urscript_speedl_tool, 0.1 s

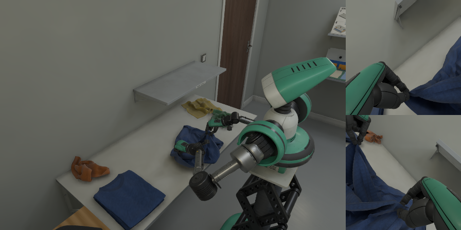R 221 1001 1351, -32 94 10, -91 -33 24, 0, tips 14 39 123, 17 53 125, 7 45 63, -10 43 56, -22 41 51. L 21 1011 1186, -28 91 32, 61 42 -67, 0, tips 14 -42 125, 17 -51 125, 7 -45 63, -10 -43 56, -22 -42 51. Base. Camera 1170, -1 53 85, 100 2 0

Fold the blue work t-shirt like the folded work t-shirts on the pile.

speedl(in_tool([0.013, 0.008, -0.057, 0.08, 0.00, -0.05]), a=5) # right
rq_move(255) # right
set_thumb([0.000, 0.000, 0.000]) # right
set_index([0.000, 0.000, 0.000]) # right
set_middle([0.000, 0.000, 0.000]) # right
set_ring([0.000, 0.000, 0.000]) # right
set_little([0.000, 0.000, 0.000]) # right
speedl(in_tool([-0.056, -0.065, -0.034, -0.03, 0.01, 0.09]), a=5) # left
rq_move(255) # left
set_thumb([0.000, 0.000, 0.000]) # left
set_index([0.000, 0.000, 0.000]) # left
set_middle([0.000, 0.000, 0.000]) # left
set_ring([0.000, 0.000, 0.000]) # left
set_little([0.000, 0.000, 0.000]) # left
set_base([0.000, 0.000, 0.00])
